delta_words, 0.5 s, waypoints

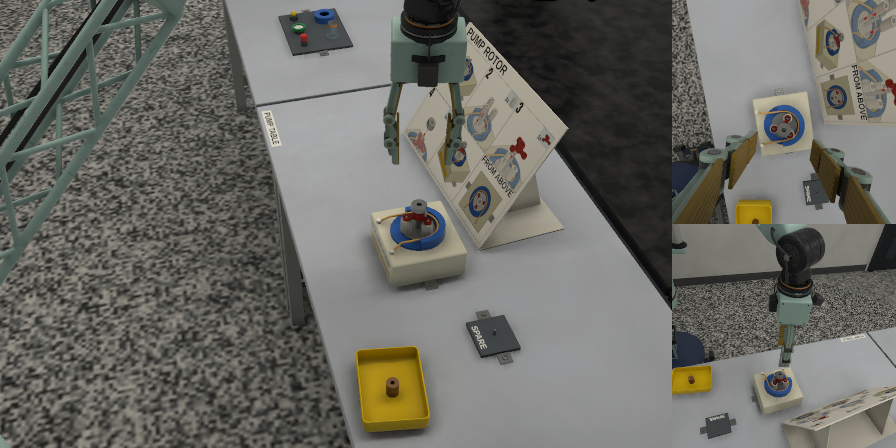R 127 878 1143, 0 100 0, 100 0 -6, 80. Camera 1140, -2 68 73, 100 3 0

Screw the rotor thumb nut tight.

done
